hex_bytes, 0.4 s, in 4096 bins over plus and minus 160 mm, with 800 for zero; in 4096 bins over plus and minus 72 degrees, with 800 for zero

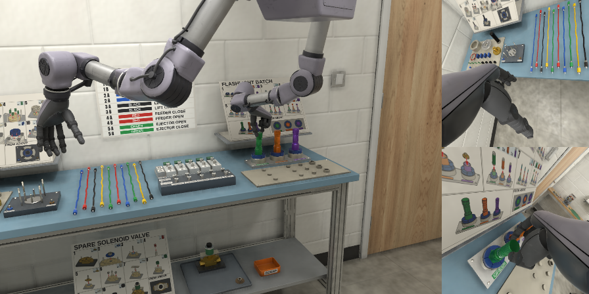R 162 395 1568, 0 100 0, 78 0 62, 11, tips 11 28 123, 22 64 125, 5 45 63, -12 43 56, -28 40 51. L -431 261 963, 32 93 -19, 78 -37 -51, 96, tips 15 12 123, 26 -105 124, 5 -106 125, -16 -106 122, -40 -102 103. Base. Camera 1402, -1 28 96, 100 3 0

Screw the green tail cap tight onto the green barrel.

7FB7F07F78007FA947FFF800800800800800800800800800800800800800800800800800800800800800000800800800800800800800800800800800800800800800800800800
